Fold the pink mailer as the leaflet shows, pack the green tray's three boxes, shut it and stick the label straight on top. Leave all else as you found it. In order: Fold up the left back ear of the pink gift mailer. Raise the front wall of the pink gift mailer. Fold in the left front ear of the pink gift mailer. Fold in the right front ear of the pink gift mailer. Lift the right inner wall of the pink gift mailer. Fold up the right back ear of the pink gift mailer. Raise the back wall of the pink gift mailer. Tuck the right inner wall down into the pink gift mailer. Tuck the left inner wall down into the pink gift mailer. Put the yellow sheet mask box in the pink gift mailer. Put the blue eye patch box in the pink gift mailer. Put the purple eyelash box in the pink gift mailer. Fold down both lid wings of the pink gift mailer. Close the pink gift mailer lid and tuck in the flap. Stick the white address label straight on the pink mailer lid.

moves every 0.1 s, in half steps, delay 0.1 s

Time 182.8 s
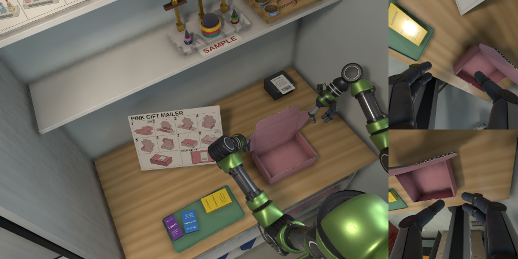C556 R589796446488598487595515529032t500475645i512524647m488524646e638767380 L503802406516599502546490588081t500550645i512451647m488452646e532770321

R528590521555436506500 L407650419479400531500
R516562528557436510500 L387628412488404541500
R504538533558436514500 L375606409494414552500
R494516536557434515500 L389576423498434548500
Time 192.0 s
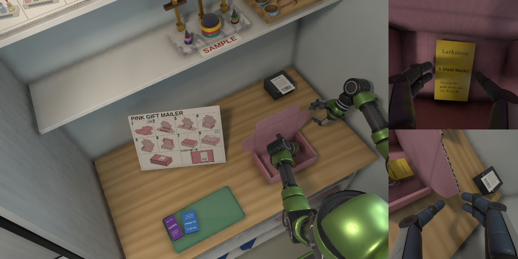C556 R589810465447574541508456589032t500475645i512524647m488524646e642770374 L553843429492598519592500540079t500549645i512453647m488453646e548770327

L490418485503514487500t500495500i500503500m500504500
L471420475505526475500t500497500m500502500
L430430457503530469500t500494500i500505500m500504500
L389444439498526470500t500500501i500501500m500500501
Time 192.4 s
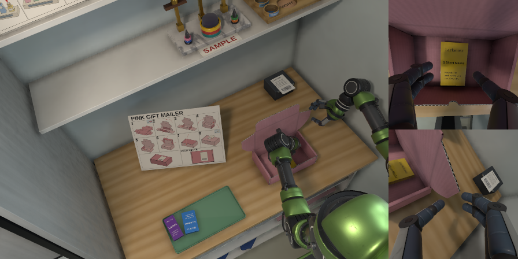C556 R589810465446574541508456589032t500475645i512524647m488524646e642770374 L552829427499598521594494534074t500546645i512454647m488455646e547771324

L358466423492516478500t500501500m500500501
L344484416490506488500t500502500m500499500
L340496414489496496500
L339502416488490502500
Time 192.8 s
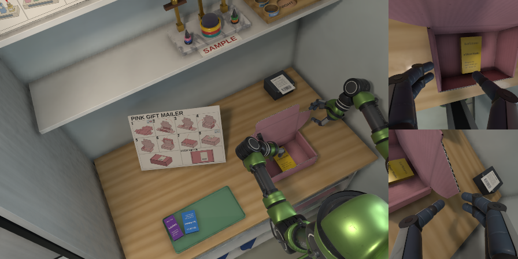C556 R589810465446574541508456589032t500475645i512524647m488524646e642770374 L531822416515597518595481523073t500546645i512456647m488455647e539771321

L337502414488486505500
L339504413491484508500
L339504413492482509500
L342508410496480511500
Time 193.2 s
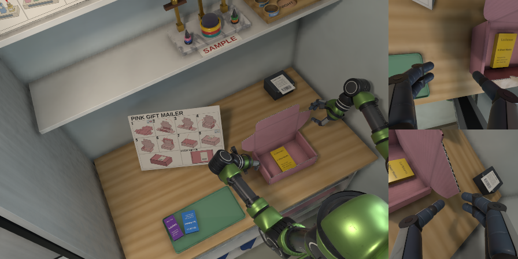C556 R589810465447574542508456589032t500475645i512524647m488524646e642770374 L504822402513598514594483530073t500546645i512456647m488455647e532771319

L344520406499484511500
L350534401505488512500
L356544399509494514500
L359550396510502518500
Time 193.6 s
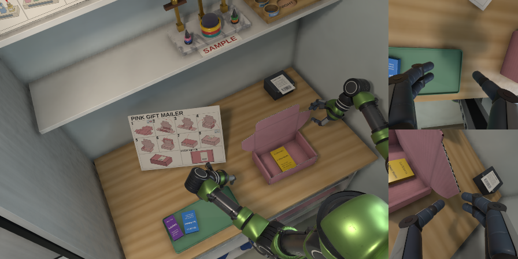C556 R589810465447574542508456589032t500475645i512524647m488524646e642770374 L477825386506599514591489539073t500546645i512456647m488455647e524770315

L361548392509512521500
L366542393506522523500
L396530412503522519500
L428518438500520516500
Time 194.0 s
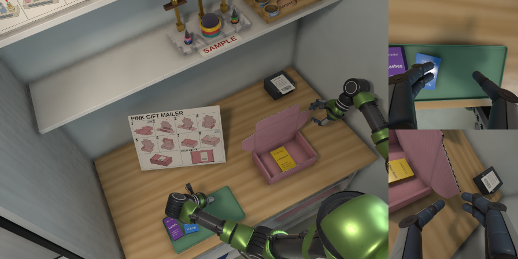C556 R588810465447574542508456589032t500475645i512524647m488524646e642770374 L453834369497598520594496534073t500546645i512456647m488455647e514767312

L461508465
L482502481499508506500
hold
hold
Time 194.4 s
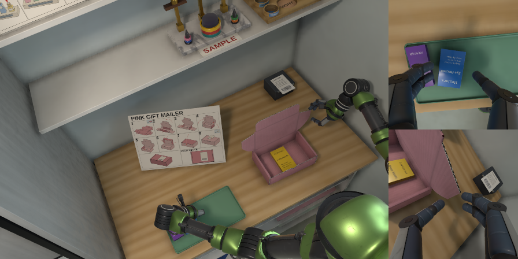C556 R588810465447574542508456589032t500475645i512524647m488524646e642770374 L443836361493597521597502526073t500546645i512456647m488455647e509765311

L502498499498500501500
hold
hold
hold
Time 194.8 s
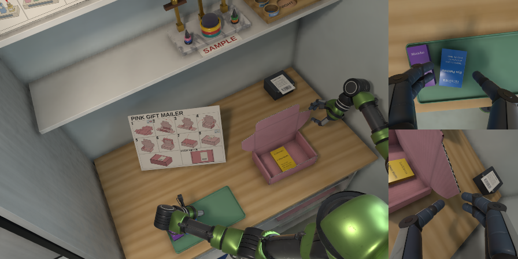C556 R588810465447574542508456589032t500475645i512524647m488524646e642770374 L443836360492597521597502525073t500546645i512456647m488455647e509765311

hold
L503498500
L504498502
hold
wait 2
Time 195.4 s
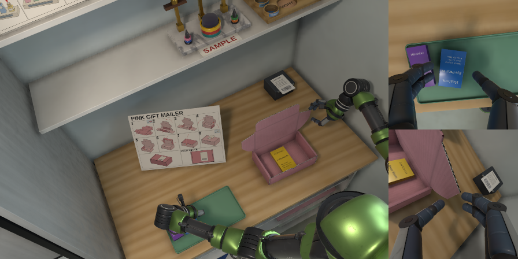C556 R588810465447574542508456589032t500475645i512524647m488524646e642770374 L443836361492598521597502525073t500546645i512456647m488455647e509765311

L495514512500502497500
L489528525499506496500t500496500i500503500m500503500
L489536525499506496500t500498500i500502500m500502500
L496534514t500495500i500504500m500504500
L501530504t500499500i500501500m500501500
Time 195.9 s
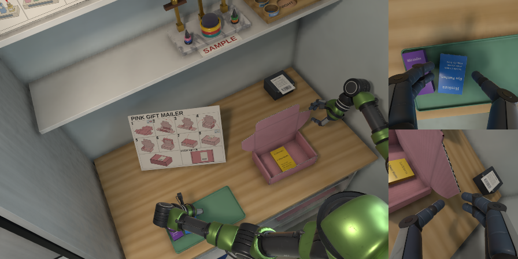C556 R588810465447574542508456589032t500475645i512524647m488524646e642770374 L442840364495598520597501523070t500544645i512457647m488457647e503761314

L503526500500500500500t500501500
L503520497t500502500i500499500
L502516499t500495500i500504500m500504500
Lt500492500i500505500m500510500
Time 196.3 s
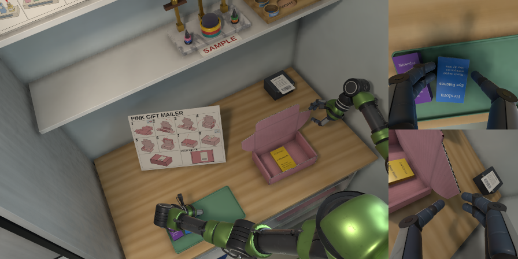C556 R588810465447574542508456589032t500475645i512524647m488524646e642770374 L442845365495598520597500522068t500543645i512459647m488458647e501759316

L499502498t500495500m500505500
L502502499t500495500i500505500m500505500
Lt500500499i500501500m500505500
Lt500501500
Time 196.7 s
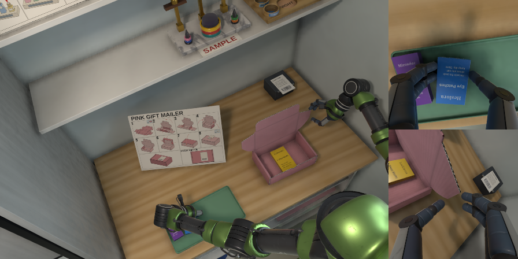C556 R588810465447574542508456589032t500475645i512524647m488524646e642770374 L441846364495598520597500523059t500538646i512462647m488461646e500758316

L504498499t500501500m500505500
L504480499
L506460498m500505500
L504446499t500497500i500502500m500501500
L503448497t500490498i500507499m500505499
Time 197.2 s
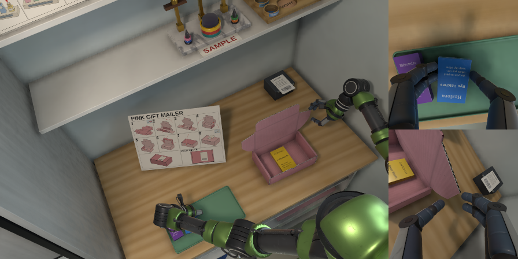C556 R588810465447574542508456589032t500475645i512524647m488524646e642770374 L441844365495598520597500522059t500539645i512463647m488464647e501759315

L502462499t500483497i500512498m500510498
L500476500t500483497i500513498m500512498
Lt500483497i500515498m500514498
hold
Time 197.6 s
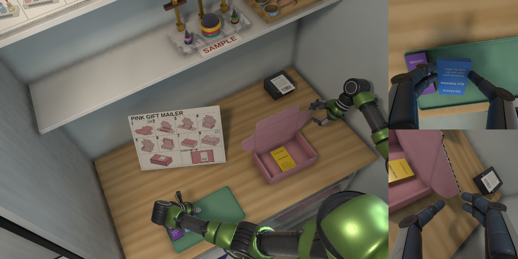C556 R589810465447574542508456589032t500475645i512524647m488524646e642770374 L442837364495598520597500522055t500536645i512464646m488464646e503761314

hold
hold
L524486516499490496500
L549474537495478491500
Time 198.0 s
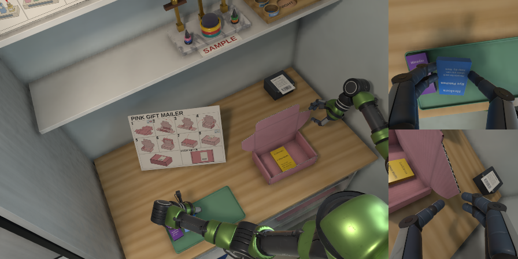C556 R588810465447574542508456589032t500475645i512524647m488524646e642770374 L441837365495598520597500523054t500536645i512464647m488465647e503761314

L581458560491466486500
L600446573489462483500
L613438580489466483500
L618436579489474483500
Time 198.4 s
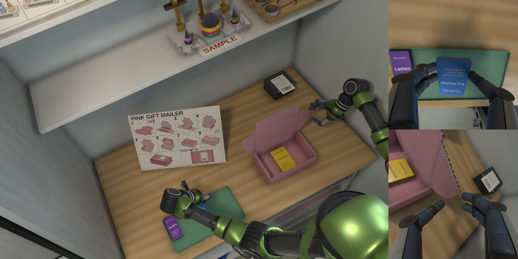C556 R588810465447574542508456589032t500475645i512524647m488524646e642770374 L454830375500599515591494541054t500536645i512464647m488465647e511765315

L621438576490482485500
L622442575491492486500
L625454575494502489500
L629464577496512493500
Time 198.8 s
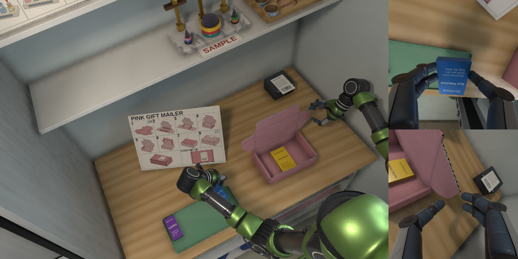C556 R588810465447574542508456589032t500475645i512524647m488524646e642770374 L475819388506599509586490550054t500536645i512464647m488465647e521768317

L632476575502516496500
L634480576504516499500
L634482576508514501500
L635484575510512502500
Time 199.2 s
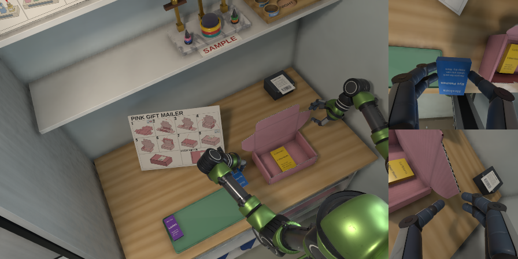C556 R588810465447574542508456589032t500475645i512524647m488524646e642770374 L497815402509599508590489542054t500536645i512464647m488465647e528770321

L635486572512510505500
L635490572515508508500
L636496569515506511500
L637504568516504513500
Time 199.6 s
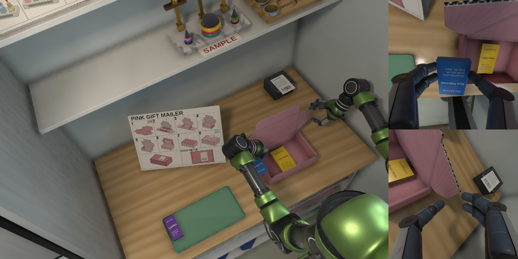C556 R589810465447574542508456589032t500475645i512524647m488524646e642770374 L520813415505599514593490536054t500536645i512464647m488465647e536771322

L637516565513500515500
L633522563511494517500
L609522550507492515500
L576522535505492509500
